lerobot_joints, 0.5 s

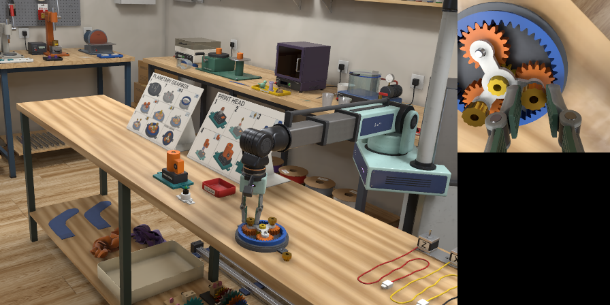R joints -50 93 149 149 0 -93 144, 536 580 62, 0 0 -100, 100 -7 0, 24. Torso joints 613. Base. Camera 504 1917 707, 8 -94 -32, -99 -10 5
{"j1.pos": -50.0, "j2.pos": 92.8, "j3.pos": 149.0, "j4.pos": 149.0, "j5.pos": 0.0, "j6.pos": -92.8, "j7.pos": 143.9, "grip.pos": 25, "t1.pos": 612.7, "forward.pos": 0.0, "left.pos": 0.0, "turn_left.pos": 0.0}

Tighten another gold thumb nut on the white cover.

{"j1.pos": -50.0, "j2.pos": 92.8, "j3.pos": 149.0, "j4.pos": 149.0, "j5.pos": 0.0, "j6.pos": -92.8, "j7.pos": 146.2, "grip.pos": 41, "t1.pos": 612.7, "forward.pos": 0.0, "left.pos": 0.0, "turn_left.pos": 0.0}
